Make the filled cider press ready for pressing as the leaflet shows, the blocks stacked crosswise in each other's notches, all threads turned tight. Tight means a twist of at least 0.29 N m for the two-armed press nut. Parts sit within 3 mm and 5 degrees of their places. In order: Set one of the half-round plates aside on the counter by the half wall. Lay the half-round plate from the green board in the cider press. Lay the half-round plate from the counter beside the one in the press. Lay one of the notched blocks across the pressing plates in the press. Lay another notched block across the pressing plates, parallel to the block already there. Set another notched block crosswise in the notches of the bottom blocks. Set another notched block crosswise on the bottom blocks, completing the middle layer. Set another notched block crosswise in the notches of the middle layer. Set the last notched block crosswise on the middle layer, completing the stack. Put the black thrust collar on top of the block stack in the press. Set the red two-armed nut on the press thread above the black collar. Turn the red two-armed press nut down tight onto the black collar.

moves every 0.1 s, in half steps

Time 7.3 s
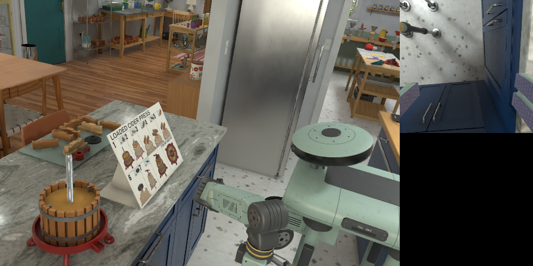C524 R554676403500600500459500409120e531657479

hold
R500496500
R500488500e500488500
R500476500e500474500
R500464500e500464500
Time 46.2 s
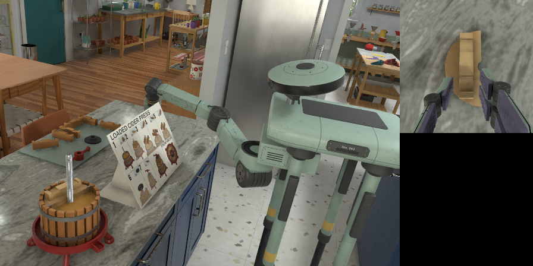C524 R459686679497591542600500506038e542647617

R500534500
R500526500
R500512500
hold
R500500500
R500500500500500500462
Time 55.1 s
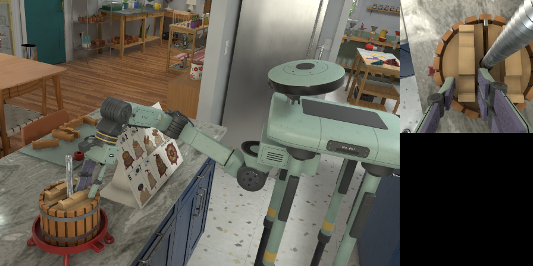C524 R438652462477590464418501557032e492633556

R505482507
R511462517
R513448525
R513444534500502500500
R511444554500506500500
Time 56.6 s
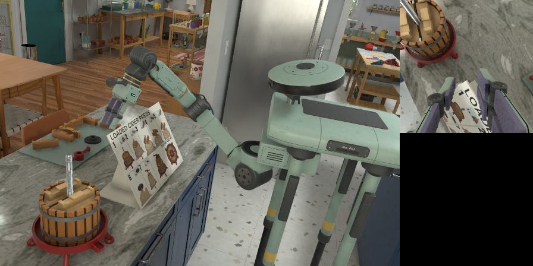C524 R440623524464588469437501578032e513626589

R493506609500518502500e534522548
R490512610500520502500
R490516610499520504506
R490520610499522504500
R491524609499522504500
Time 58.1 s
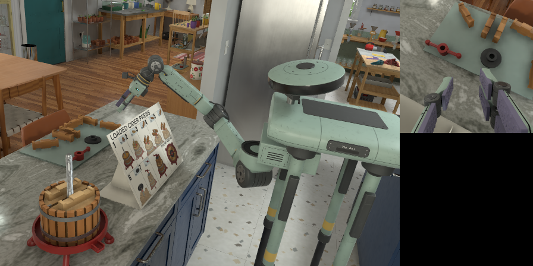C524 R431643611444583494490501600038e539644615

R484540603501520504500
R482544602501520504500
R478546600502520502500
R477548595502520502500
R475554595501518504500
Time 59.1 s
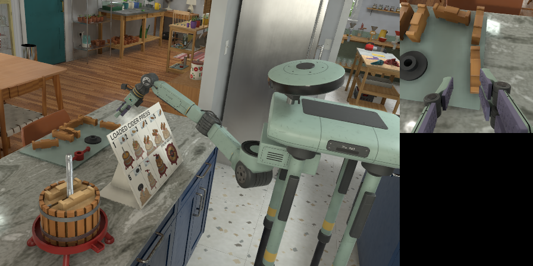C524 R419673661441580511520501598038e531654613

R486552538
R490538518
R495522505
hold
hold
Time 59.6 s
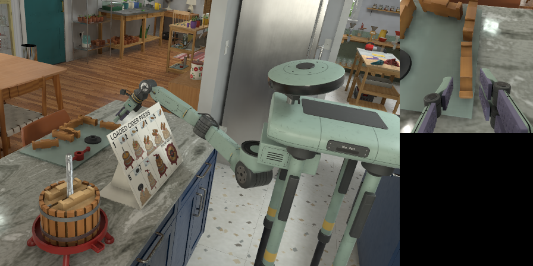C524 R418680664441580512521500598038e528657612

R500498500
R500500500
R498510500
R498524500
R498534500
R500538500
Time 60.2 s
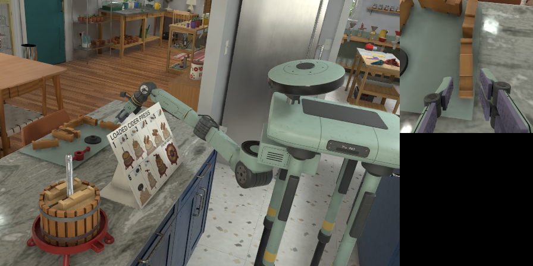C524 R418684664441580512521500598038e529659613

R500532500
R500524500
R500512500
hold
hold
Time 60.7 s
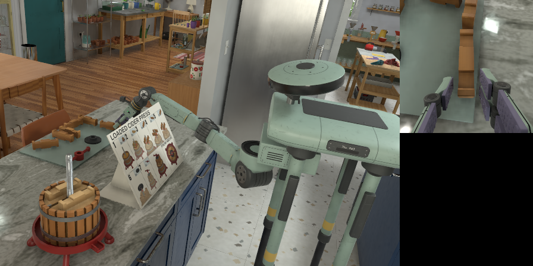C524 R417689664441580512521500598038e530662613

R500500500500502500462
hold
hold
hold
hold
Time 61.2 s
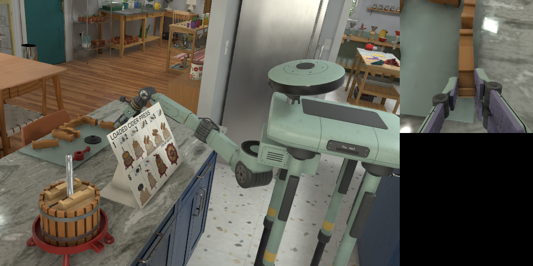C524 R417689664441580513521500598022e530662613

hold
hold
hold
hold
hold
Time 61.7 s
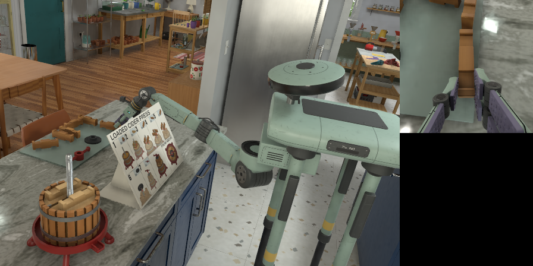C524 R417689664441580513521500598021e530662613

R500478500
R500454500
R501438496500498500500
R500436490500496500500
R500430471500490500500
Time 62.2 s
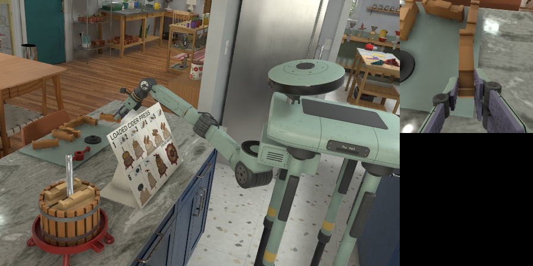C524 R418676663441580511519500598021e528655612

R500422451500484500500
R502416437500480498500
R503416429500478498500e496468491
R502418425500478500500
R500420424500478500500
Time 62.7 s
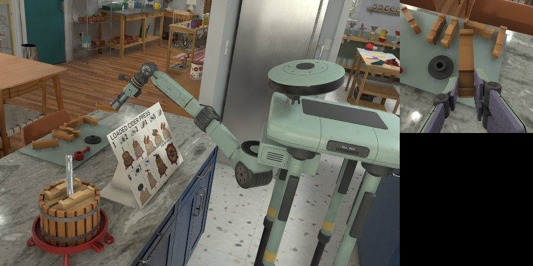C524 R418654645440580501500499600021e528647610

R499420420498476500500
R499426418498478498500
R500430416500480498500
R499430412500478500500
R497430409500478500500
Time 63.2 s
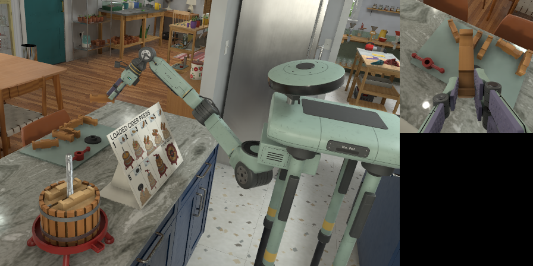C524 R418634622442581489480499598021e525636605

R497436409498480500500
R498440407498482498500
R499442403500484498500
R498446405500486500500
R497448403500486500500
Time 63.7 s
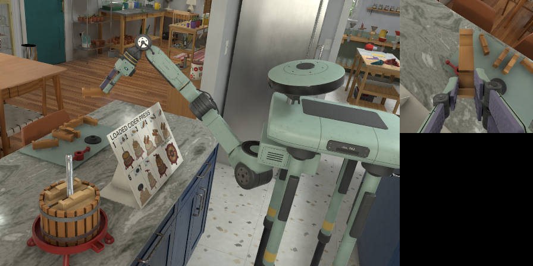C524 R418618596445581480465500594021e520627596

R495452401500488500500
R496454399500490500500
R496458399500492500500
R496460397498494500500
R496464395498496500500
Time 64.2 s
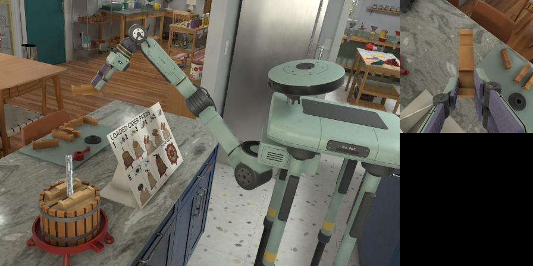C524 R416606569447581475458500591021e515619586

R496466395
R498466395e478480450
R499468393500502500500
R497472391500504500500
R499474391500506500500
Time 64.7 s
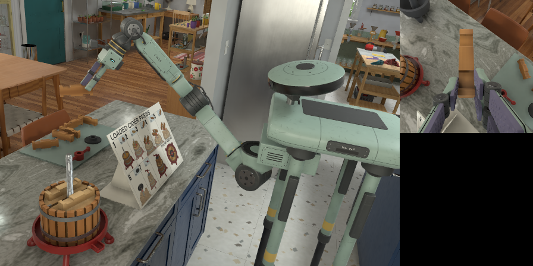C524 R416598540447582477460500592021e510613572

R501476392500508502500e484484443
R502478390500510502500e477492438
R502482390500512502500e473498429
R504486388500514502500e472498422
R505490393500516502500e477500419
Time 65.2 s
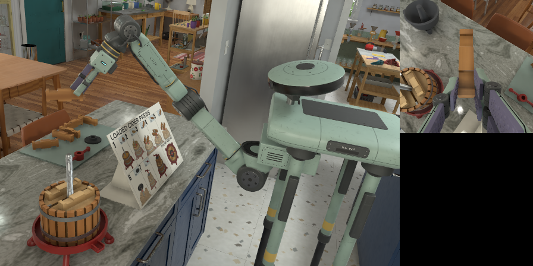C524 R417593510444581483470500595021e504610553

R507492391498518502500e480498412
R509498391500520502500e487500409
R511502392500522502500e496500407
R517508395500522502500e499500410
R521514394500524502500e505502411
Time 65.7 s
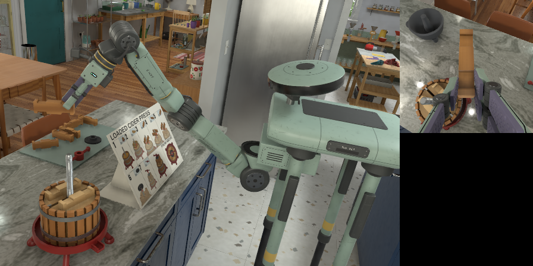C524 R420594481441581493489500599021e502610528

R523522396500524502500e509504414
R527528395500526502500
R532536401500526502500
R537542404500526502500
R540550412500526500500
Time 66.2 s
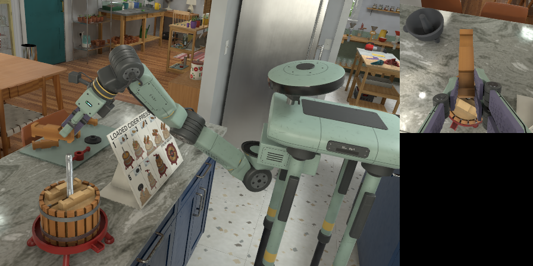C524 R429603455440580508514501599021e506613507

R543556415500528500500
R544564422500530500500
R544566428500528500500
R542568438500526500500e515522450
R535562450500522500500e514514464
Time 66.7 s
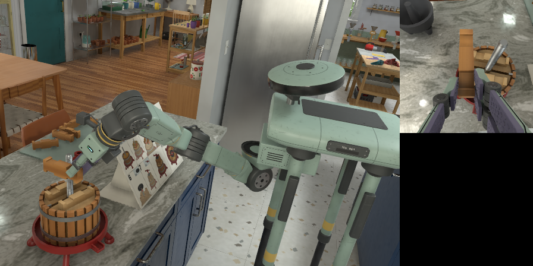C524 R440621435444579524539500592021e510619490

R521554470498518500500e507510479
R504544491498514498500e497510495
R484540517498514498500e483512511
R469538538500516500500e472514525
R458538552500516500500
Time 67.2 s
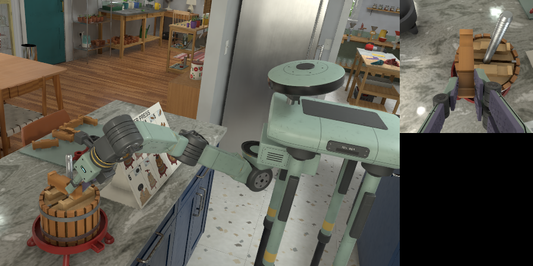C524 R437632438448580532553501585021e508623490

R456538554500514500500
R465536539500508500500
R480530524500504500500
R494518511
R497506503
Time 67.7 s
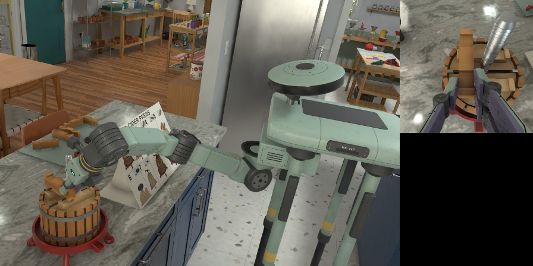C524 R431640445450580534558501582021e501627498

hold
hold
R502508502
R501518504
R499522504
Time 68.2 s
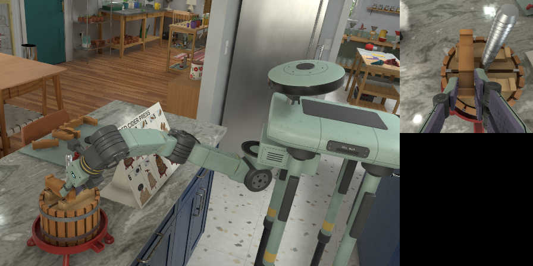C524 R431642446450580534558501582021e499627499

R500522502
R500520500
R500514500
R500506500
hold
R500502500
hold
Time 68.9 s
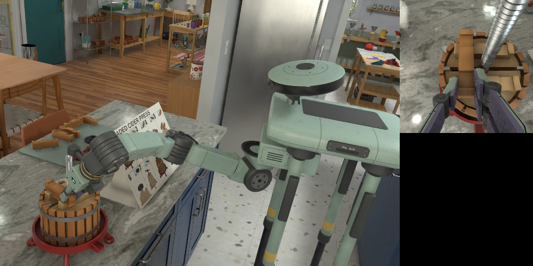C524 R431646446450580534558501582021e498629501

R500502500500500498510
hold
hold
hold
hold
hold
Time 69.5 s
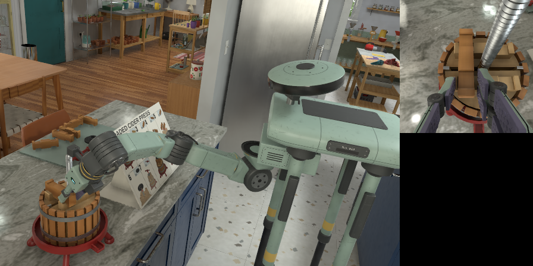C524 R431646446451580535558500582031e498629501

R510480494
R517460489
R522446484500498500500e530466476
R521450490500494500500e524464491
R524466513500490500500e502466539
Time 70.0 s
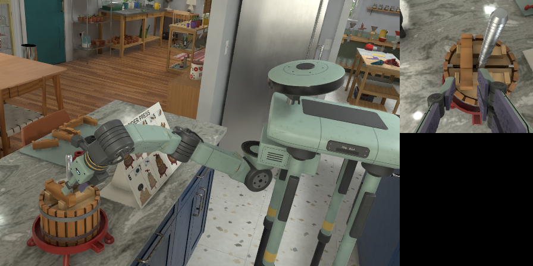C524 R435636444450580533556500583031e503623497

R526490542498486498500e476476589
R527500571498480498500
R529500592499476496500
R526492606497472493500
R517484610497472493500
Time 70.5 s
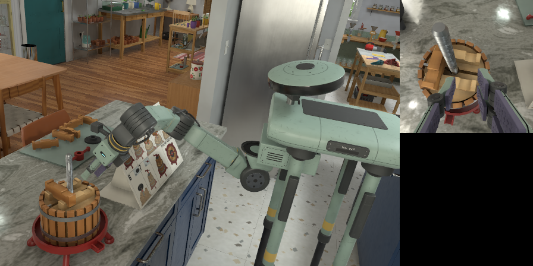C524 R442634463446581522538500592031e496619530

R507480610497474493500
R499478608500476492507e510510615
R495476607500476492500e512516603
R491476609500480492500e518516594
R489476608500484492500e521516582
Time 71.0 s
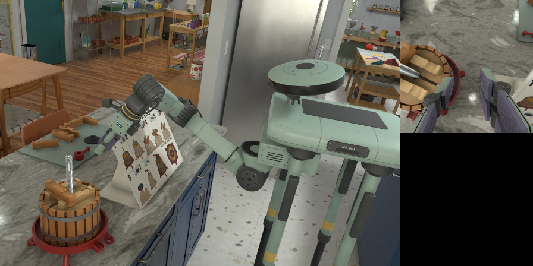C524 R442628491447584509517500599038e499621561

R486478610500486492500
R487482606500492492500
R485486605500496490500
R485490607500500490500e532498550
R484494609498504489500e538490549
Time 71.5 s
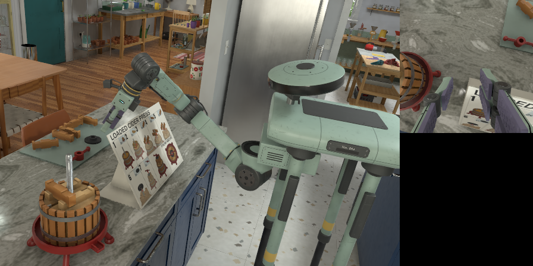C524 R438624520454589504509500600038e507623578

R484498611498508489500
R482504609500510490500
R481510606501514488500
R483512607498518489500
R485514607498520489500
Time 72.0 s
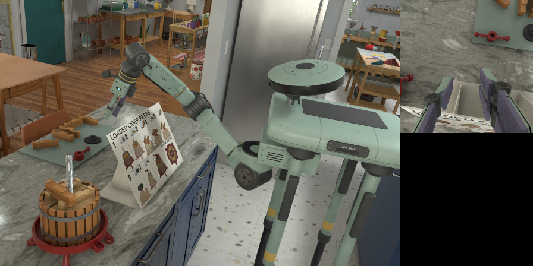C524 R434625550464593507520501598038e513624588

R482518609498522491500
R484520601499522494500
R485520597499520494500
R489516579499516496500
R491512559500512498500
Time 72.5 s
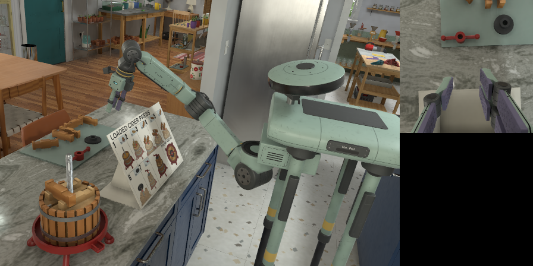C524 R430630576472596510537501593038e516625591

R495506534e499508504
hold
hold
R500500498
hold
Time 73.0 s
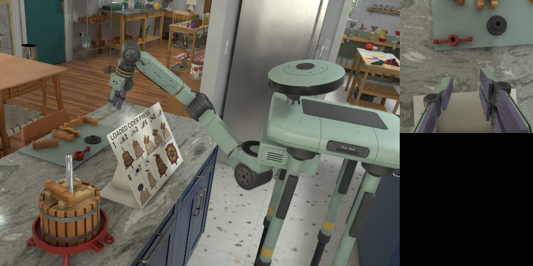C524 R429631580473595511539500592038e516626592

B502496500
B507488500
B512479500
B515471500
B518466500
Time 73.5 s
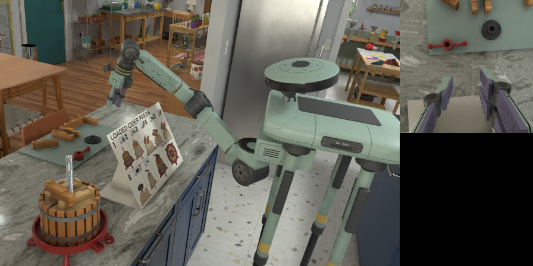C524 R426631589473595512539500592038e514626601

B520464500
R500500500 B520463500
B519465501
B517469501
B514475500
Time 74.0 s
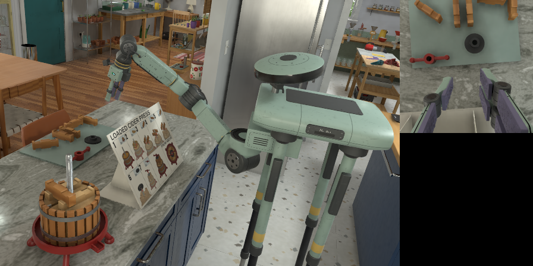C524 R420631610473595511539500592038e508626621

B510482500
B505491500
hold
hold
hold
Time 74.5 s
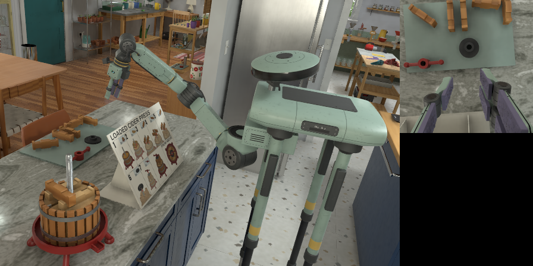C524 R419631614473595511539500592038e506626626

hold
hold
hold
R494502519500502502500
R485508540502504502500
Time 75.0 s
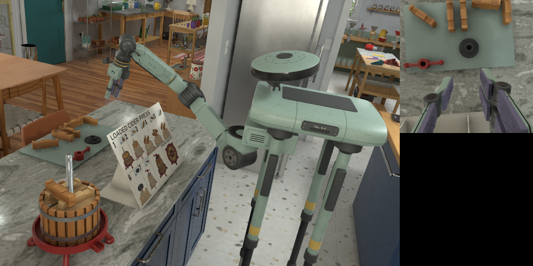C524 R418631616472595512539500592038e506626627

R476518562503508505500
R467528575503510507500
R461538584504510509500
R457546587506510510500
R456550580506506511500
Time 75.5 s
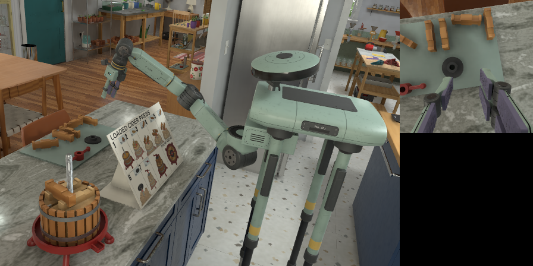C524 R409639636468593517547500588038e506630629

R455554576507502514500
R455558576509498516500
R453560574510494519500
R454562570510490519500
R455566566510486519500
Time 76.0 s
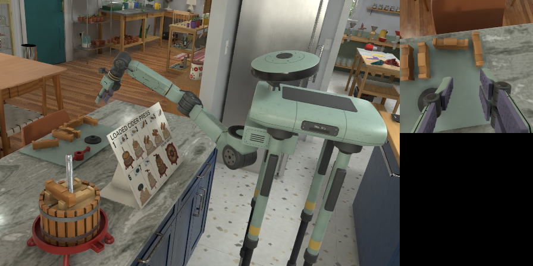C524 R397655656455586522544500590038e506640634

R455568564508486518500
R454572562507486516500
R460568551504490509500
R470562536503494505500
R481550520
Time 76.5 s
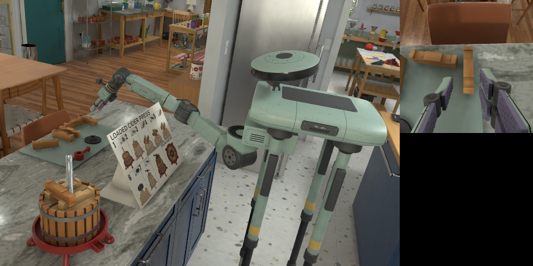C524 R386673671444580521535500594038e503651635

R489540512
R495520503500500502500
hold
R500500500
hold
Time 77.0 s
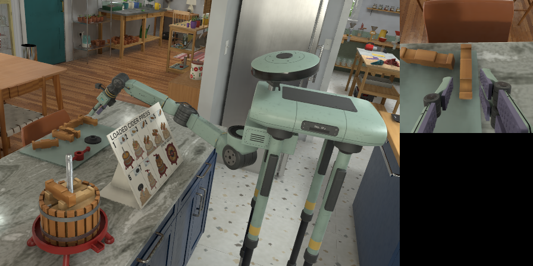C524 R385678672444580521534500594038e503654635

R500502500
R500512498
R500526498
R500540498
R502544500
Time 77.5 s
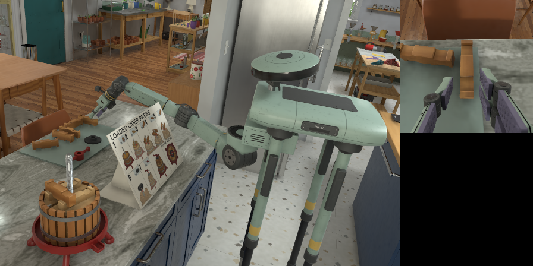C524 R385683672443580521535500594038e504657636

R502538500
R500526500
R500516500
R500504500
hold
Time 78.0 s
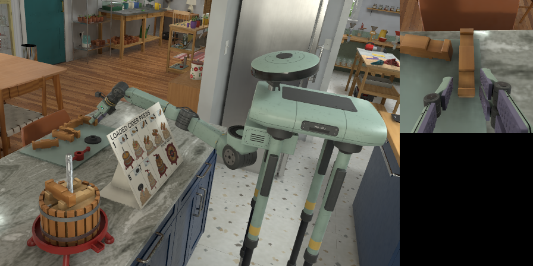C524 R385689672443580521534500594038e505661638

R500498500500500500462
R500500500
hold
hold
hold
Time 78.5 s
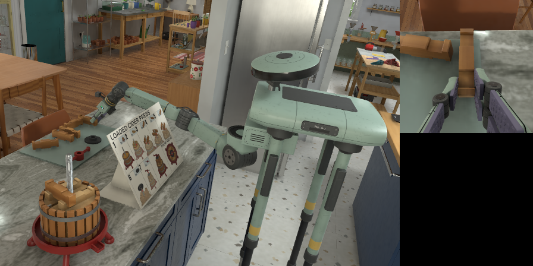C524 R385689672443580521534500594022e505661638

hold
hold
hold
hold
hold
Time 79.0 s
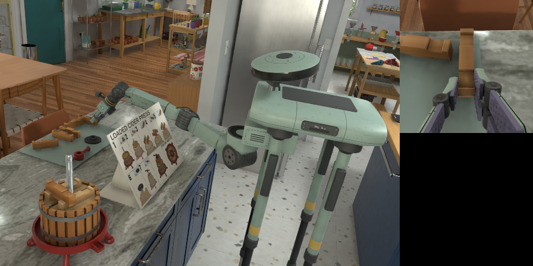C524 R385689672443580521534500594021e505661638

R500476500
R500452500
R501438496
R504438491
R513436470e507478504
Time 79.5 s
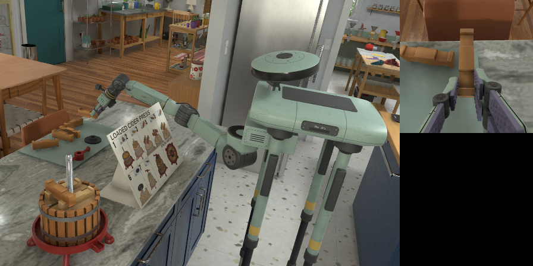C524 R386678671444580521535500594021e504654636

R523434450500498500500
R531432433500496500500
R536430422498496498500
R534432417498496498500
R535434415498496498500
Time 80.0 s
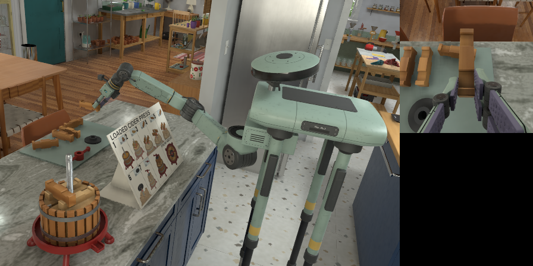C524 R394659653443580520532500595021e511648640

R535436415499496496500
R535436414499496496500
R534438411
R532438411498498498500
R530440408497498495500
